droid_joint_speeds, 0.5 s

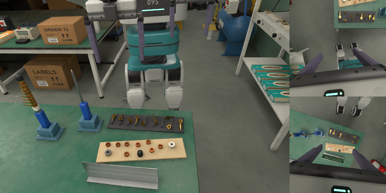R joints 116 25 -94 79 -68 101 -124, 493 -121 337, 0 0 -100, 0 100 0, 128. L joints 112 42 -74 130 -56 102 -86, 270 142 320, 0 0 -100, 0 -100 0, 128. Torso joints 363. Base. Camera 1029 -31 590, -79 -3 -62, 1 100 -6

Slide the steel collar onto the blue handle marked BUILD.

[-0.09, 0.01, -0.06, -0.03, -0.05, -0.08, 0.17, 0.28, 0.00, 0.00, 0.00, 0.00, 0.00, 0.00, 0.00, 0.00, 0.000, 0.000, 0.000, 0.000]
